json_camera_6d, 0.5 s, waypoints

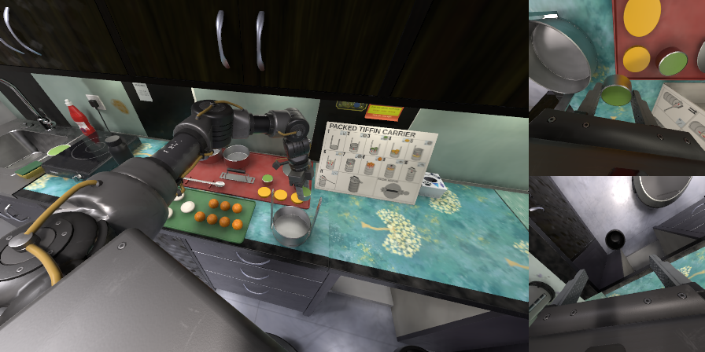R 606 317 156, 0 72 69, -84 -38 39, 110. L 154 61 747, 24 78 58, 47 -62 63, 51. Base. Head 33 44. Camera 664, 0 -72 -69
{"right": {"position": [0.606, 0.317, 0.156], "rotation": [-0.540, 0.584, -0.606, -0.842, -0.376, 0.388], "gripper": 0.110}, "left": {"position": [0.154, 0.061, 0.747], "rotation": [-0.849, -0.121, 0.514, 0.470, -0.617, 0.631], "gripper": 0.051}, "base": [0.000, 0.000, 0.000], "head": [0.570, 0.768]}

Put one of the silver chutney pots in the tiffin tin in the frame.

{"right": {"position": [0.604, 0.316, 0.155], "rotation": [-0.540, 0.585, -0.605, -0.842, -0.375, 0.389], "gripper": 0.110}, "left": {"position": [0.121, 0.151, 0.656], "rotation": [-0.580, -0.335, 0.743, 0.798, -0.418, 0.434], "gripper": 0.043}, "base": [0.000, 0.000, 0.000], "head": [0.570, 0.768]}
